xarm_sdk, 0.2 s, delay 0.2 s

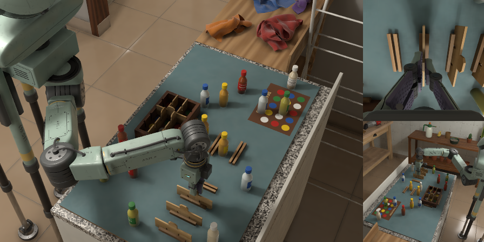R 735 -63 75, 0 1 -100, 0 -100 -1, 3. Base. Camera 1096 -781 1273, -33 58 -74, 87 49 0
arm.set_servo_cartesian([734.9, -62.6, 75.0, -179.7, -0.1, -0.2])
arm.set_gripper_position(23)
base.move(0.0, 0.0, 0.0)

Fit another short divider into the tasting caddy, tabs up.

arm.set_servo_cartesian([732.5, -59.5, 112.8, -179.6, -0.2, -0.2])
arm.set_gripper_position(0)
base.move(-0.1, 0.0, 0.0)
